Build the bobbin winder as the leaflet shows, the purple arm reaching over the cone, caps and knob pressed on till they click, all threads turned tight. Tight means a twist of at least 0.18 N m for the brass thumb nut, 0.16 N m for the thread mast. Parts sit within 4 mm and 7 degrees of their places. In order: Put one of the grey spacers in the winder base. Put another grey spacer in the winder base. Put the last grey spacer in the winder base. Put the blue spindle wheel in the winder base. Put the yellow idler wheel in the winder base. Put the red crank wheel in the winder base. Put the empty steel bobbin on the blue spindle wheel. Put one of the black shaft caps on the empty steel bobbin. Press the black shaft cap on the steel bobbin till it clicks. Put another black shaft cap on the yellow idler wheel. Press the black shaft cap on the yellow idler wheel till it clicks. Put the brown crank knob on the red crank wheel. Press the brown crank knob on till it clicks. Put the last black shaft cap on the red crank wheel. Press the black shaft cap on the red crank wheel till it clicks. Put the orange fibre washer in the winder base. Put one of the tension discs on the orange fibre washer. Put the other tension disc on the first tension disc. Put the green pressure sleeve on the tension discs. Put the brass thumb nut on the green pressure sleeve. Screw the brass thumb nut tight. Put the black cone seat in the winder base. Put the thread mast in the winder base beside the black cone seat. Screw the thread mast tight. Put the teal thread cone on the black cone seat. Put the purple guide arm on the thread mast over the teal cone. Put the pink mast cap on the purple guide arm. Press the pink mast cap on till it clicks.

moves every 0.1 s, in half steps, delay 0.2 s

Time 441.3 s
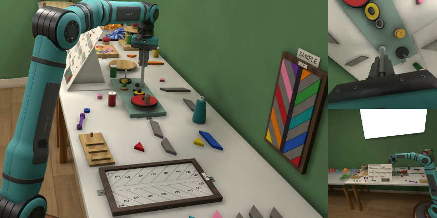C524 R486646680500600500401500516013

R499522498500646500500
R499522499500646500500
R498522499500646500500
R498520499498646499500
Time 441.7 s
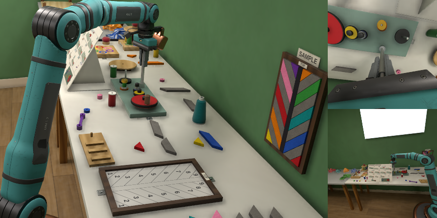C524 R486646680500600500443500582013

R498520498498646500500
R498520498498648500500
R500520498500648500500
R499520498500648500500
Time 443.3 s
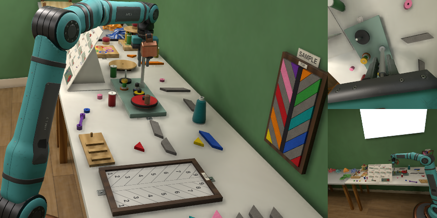C524 R486646680500600500598500521024

R498508498
R498494498
R498460498
R498422498
R499382496
R501366494
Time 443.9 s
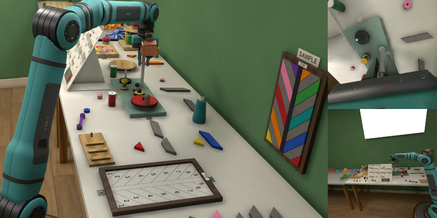C524 R486644680500600500598500520024

R517386479500498500500
R537416457500496500535
R565458423500490500500
R587490398500488500495
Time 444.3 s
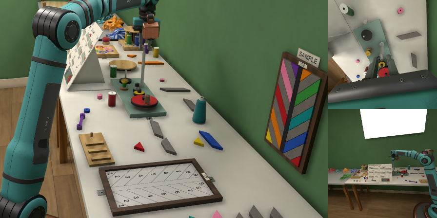C524 R487625679500600500598500521024

R601516381500482500500
R607530376500480500508
R607536374500478500500
R608538374498476499500
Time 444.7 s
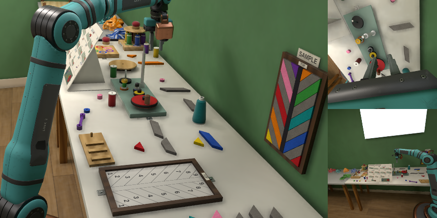C524 R501623664500600500596500528025

R608540374498476499500
R608540374498476499500
R607540376501476498500
R608542376501478498500
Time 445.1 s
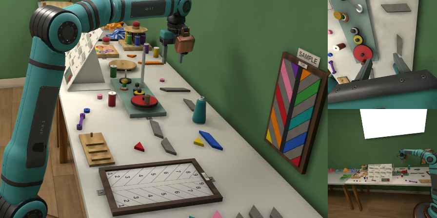C524 R518630644499600500592501540060

R602544381499480497500
R597544389498484499500
R579544407498488499500
R565542425498492499500
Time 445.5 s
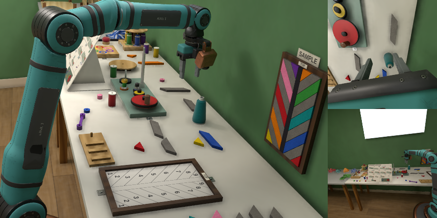C524 R535637625499600500586500551060

R542538449
R524530470
R510520485
hold
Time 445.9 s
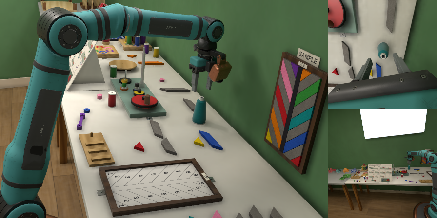C524 R546644613499600500583500555060

hold
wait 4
R497498501
R496498502
hold
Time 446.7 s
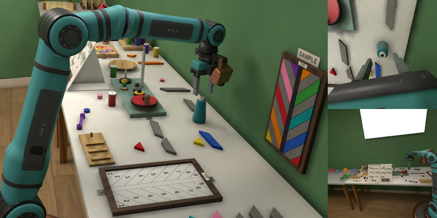C524 R546646612500600500583500555060

hold
hold
R498506499
R498514499
R500528500
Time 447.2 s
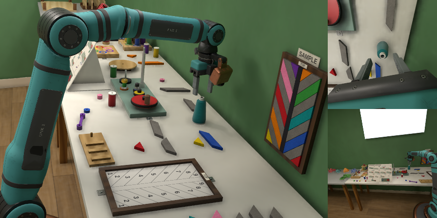C524 R546646612500600500583500555060

R500538500
R500546500
R498548499
R498546499
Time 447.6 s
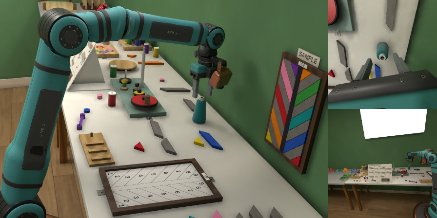C524 R546650612500600499583500555060

R498542499
R498532499
R498524499
hold
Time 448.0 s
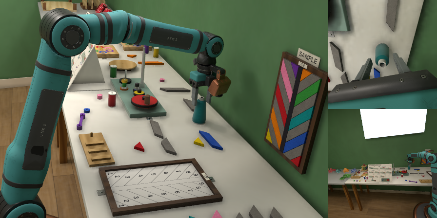C524 R547658612500600500583500555060

hold
hold
R498498499500498500460
R498498499502498501460
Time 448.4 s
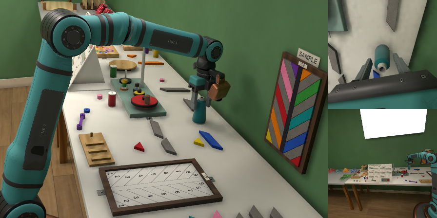C524 R547661612500600500583500555060

R498498499502500501460
R498498499500500500490
R498498499500500500490
R498498499500500500490
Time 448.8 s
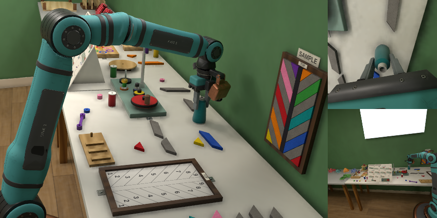C524 R547661612499600500583500556041

hold
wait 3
R498486499
R497470501
R493442503500504500500
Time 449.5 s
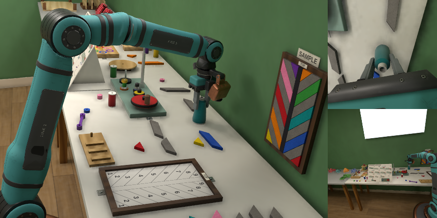C524 R547661612499600500583500556041

R484418509501510498500
R462404525501522498500
R436402544500534500500
R412418561500542500500
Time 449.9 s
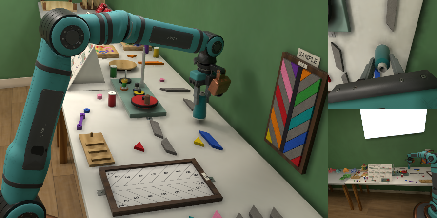C524 R546654613499600500584500554041

R400438573500548500500
R389458579500548500500
R385470583499548502500
R380480587499542502500
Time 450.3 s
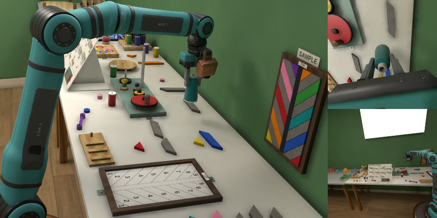C524 R534641621500600500594500535041

R377486591502534502500
R371488595502522500500
R368488596
R366490600
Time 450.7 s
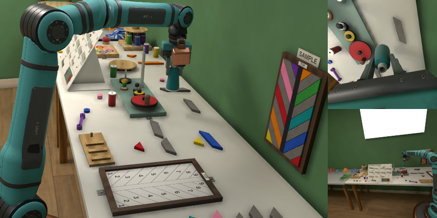C524 R516637635500600499599500511041

R367494602
R368498604
R372500605
R375502611
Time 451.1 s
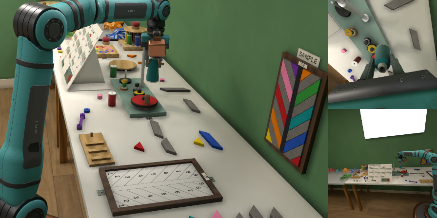C524 R495635651501600500600499506041

R385500615
R409498621
R435496622
R463498610
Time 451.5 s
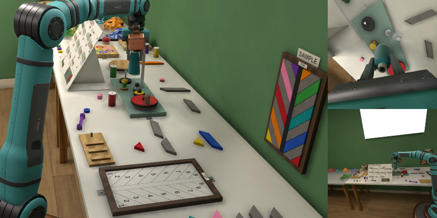C524 R474635669501600500600499506041

R482502591
R492510560
R498512534
R499510514
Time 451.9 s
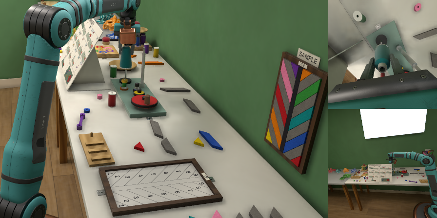C524 R466636687500600500600500506041

hold
hold
hold
hold
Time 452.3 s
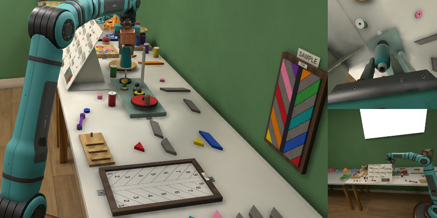C524 R466638692500600500600500506041

hold
hold
R500496496
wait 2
R502502496
R504510496
R504516496
R502518496
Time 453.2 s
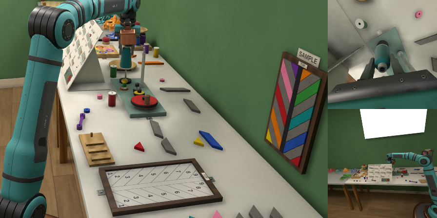C524 R466638692500600500600500506041

R500518498
R500520498
R500530498
R500538496
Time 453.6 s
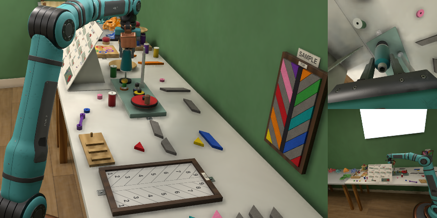C524 R466642692500600500600500506041

R500542496
R500540496
R500532498
R500522498
